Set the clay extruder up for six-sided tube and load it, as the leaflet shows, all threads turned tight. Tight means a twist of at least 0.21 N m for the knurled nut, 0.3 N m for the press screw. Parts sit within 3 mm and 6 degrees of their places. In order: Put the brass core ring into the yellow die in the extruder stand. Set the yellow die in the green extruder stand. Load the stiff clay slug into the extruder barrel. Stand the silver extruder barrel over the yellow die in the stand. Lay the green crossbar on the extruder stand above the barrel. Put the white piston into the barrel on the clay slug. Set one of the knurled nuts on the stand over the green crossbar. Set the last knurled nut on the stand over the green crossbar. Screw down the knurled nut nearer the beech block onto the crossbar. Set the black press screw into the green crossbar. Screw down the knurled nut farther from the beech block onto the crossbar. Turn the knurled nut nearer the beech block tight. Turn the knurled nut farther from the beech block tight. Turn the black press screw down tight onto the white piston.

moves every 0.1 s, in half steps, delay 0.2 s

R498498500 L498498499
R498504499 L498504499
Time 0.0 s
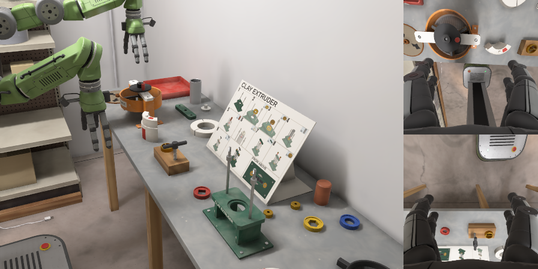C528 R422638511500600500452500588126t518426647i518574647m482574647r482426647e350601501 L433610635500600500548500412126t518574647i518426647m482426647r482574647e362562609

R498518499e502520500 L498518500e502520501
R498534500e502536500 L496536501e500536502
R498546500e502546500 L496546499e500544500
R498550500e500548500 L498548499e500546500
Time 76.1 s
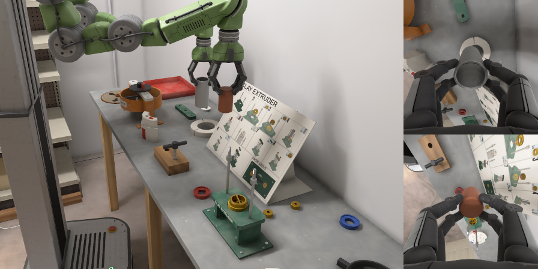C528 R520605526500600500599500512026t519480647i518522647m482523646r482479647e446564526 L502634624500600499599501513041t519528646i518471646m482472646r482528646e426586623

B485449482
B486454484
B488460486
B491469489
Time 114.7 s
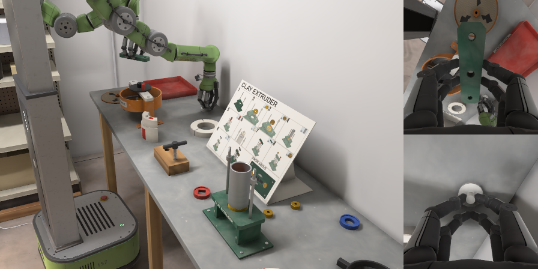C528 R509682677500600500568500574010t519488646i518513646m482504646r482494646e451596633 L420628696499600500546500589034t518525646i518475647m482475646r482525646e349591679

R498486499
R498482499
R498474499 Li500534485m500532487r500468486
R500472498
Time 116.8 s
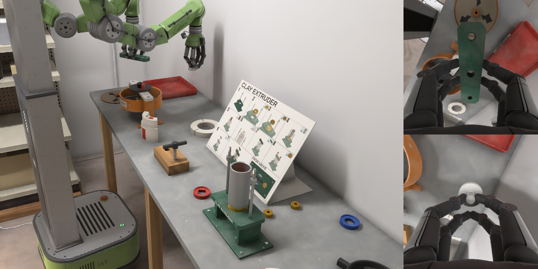C528 R492632689501600500568499574010t519488646i518513646m482504646r482494646e439591635 L420628696499600500546501589034t518525646i518475647m482475646r482525646e349591679

R478450512
R489474505
hold
hold
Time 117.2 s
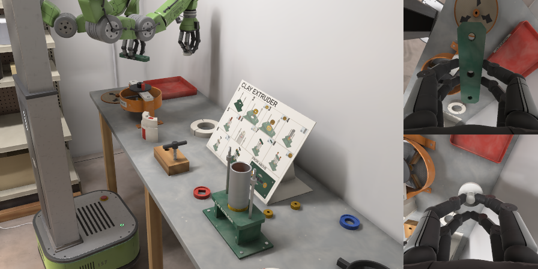C528 R485617693500600500568500574010t519488646i518513646m482504646r482494646e438582638 L420628696499600500546500589034t518525646i518475647m482475646r482525646e349591679

hold
R497498497
B497493496
B492481488
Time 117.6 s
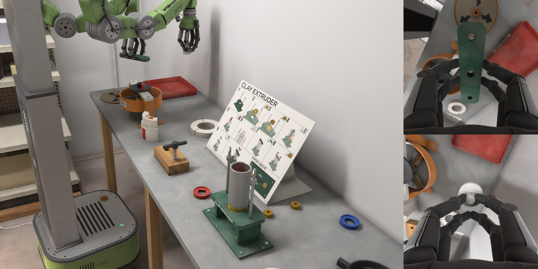C528 R485617693500600500568500574010t519488646i518513646m482504646r482494646e438581638 L420628696499600500546500589034t518525646i518475647m482475646r482525646e349591679

B486468480
B481457474
B477449469
B475446467
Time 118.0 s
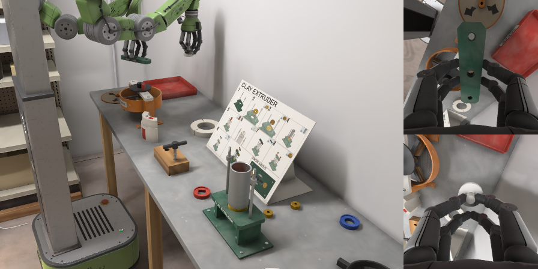C528 R489617679500600499571501571010t519488646i518513646m482504646r482494646e440581627 L424628684500600499550501587034t518525646i518475647m482475646r482525646e353591672

R497496497 B476447467
B478451470
B481459474
B486469480
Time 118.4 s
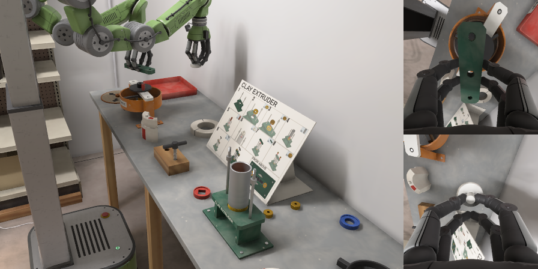C528 R498616637500600500577500563010t519488646i518513646m482504646r482494646e443581594 L434627649499600500558500581034t518525646i518475647m482475646r482525646e361591647

B492481488
B497492495
B498492494
B496481488
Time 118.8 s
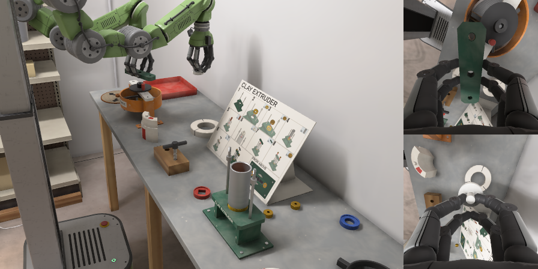C528 R500616617500600500581500559010t519488646i518513646m482504646r482494646e444581574 L437627632499600500562500578034t518525646i518475647m482475646r482525646e365591631

B493467481
B491456474
L501492473502500500500 B489449469
B487445467
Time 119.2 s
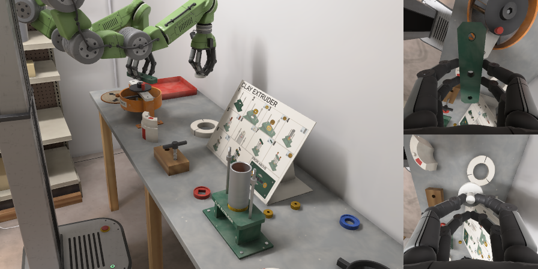C528 R503617605500600499583501556010t519488646i518513646m482504646r482494646e445581563 L441628623500600499565501576034t518525646i518475647m482475646r482525646e368591623

B487445467
B488449469
B490456473
B492465478
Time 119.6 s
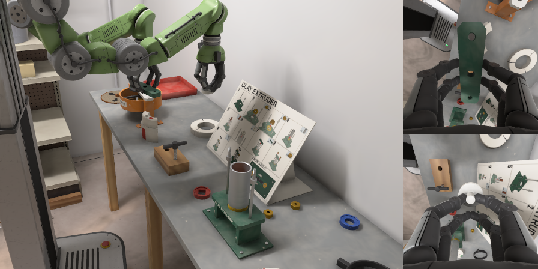C528 R509617562500600500588500547010t519488646i518513646m482504646r482494646e446581531 L449627586499600500573500569034t518525646i518475647m482475646r482525646e376591599

B495476485
B498488492
B501493495
B505487492
